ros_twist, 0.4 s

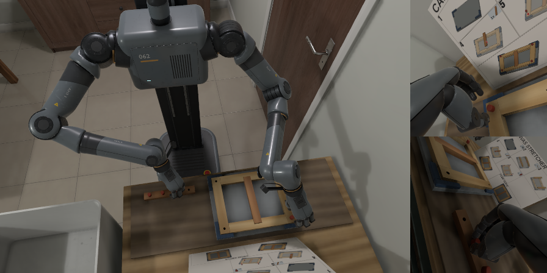R 432 -33 45, 11 -12 -99, 80 60 1, 8, tips 16 32 124, 24 57 125, 6 57 125, -13 52 121. L 596 407 96, -4 15 -99, -94 -34 -1, 35, tips 16 -21 123, 26 -72 124, 6 -73 124, -15 -73 121. Base. Camera 808 78 1065, -52 3 -85, 10 99 -3

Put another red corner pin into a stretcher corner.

right_twist: {linear: {x: -0.001, y: 0.000, z: 0.016}, angular: {x: 0.00, y: 0.00, z: 0.00}}
right_gripper: {position: 0.000}
right_thumb: {thumb_x: 0.001, thumb_y: 0.008, thumb_z: -0.001}
right_index: {index_x: 0.000, index_y: -0.007, index_z: 0.000}
right_middle: {middle_x: 0.000, middle_y: 0.003, middle_z: -0.001}
right_ring: {ring_x: -0.001, ring_y: -0.002, ring_z: -0.001}
left_twist: {linear: {x: 0.000, y: 0.000, z: 0.000}, angular: {x: 0.00, y: 0.00, z: 0.00}}
left_gripper: {position: 0.035}
left_thumb: {thumb_x: 0.000, thumb_y: 0.000, thumb_z: 0.000}
left_index: {index_x: 0.000, index_y: 0.000, index_z: 0.000}
left_middle: {middle_x: 0.000, middle_y: 0.000, middle_z: 0.000}
left_ring: {ring_x: 0.000, ring_y: 0.000, ring_z: 0.000}
cmd_vel: {linear: {x: 0.000, y: 0.000}, angular: {z: 0.000}}
